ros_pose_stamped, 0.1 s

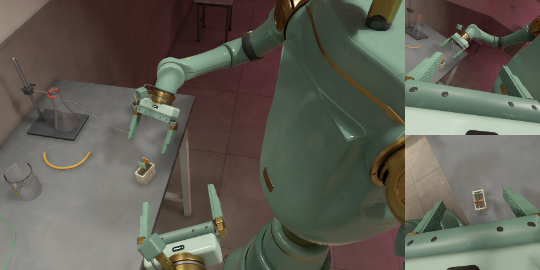R 417 -249 142, 42 56 -71, 78 -63 -3, 110. L 355 100 353, -5 -99 -12, -97 2 26, 110. Base. Camera 367 424 859, -11 -68 -72, -99 16 0
right_pose: {position: {x: 0.4165, y: -0.2491, z: 0.1424}, orientation: {x: -0.838, y: -0.393, z: -0.335, w: 0.175}}
right_gripper: {position: 0.1100}
left_pose: {position: {x: 0.3549, y: 0.1002, z: 0.3535}, orientation: {x: 0.582, y: -0.471, z: 0.389, w: 0.536}}
left_gripper: {position: 0.1100}
base: {forward: 0.0000, left: 0.0000, turn_left: 0.000}

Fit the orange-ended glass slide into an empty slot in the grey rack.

right_pose: {position: {x: 0.4155, y: -0.2592, z: 0.1328}, orientation: {x: -0.853, y: -0.403, z: -0.296, w: 0.147}}
left_pose: {position: {x: 0.3547, y: 0.1002, z: 0.3535}, orientation: {x: 0.582, y: -0.472, z: 0.389, w: 0.536}}
base: {forward: 0.0001, left: -0.0001, turn_left: 0.000}
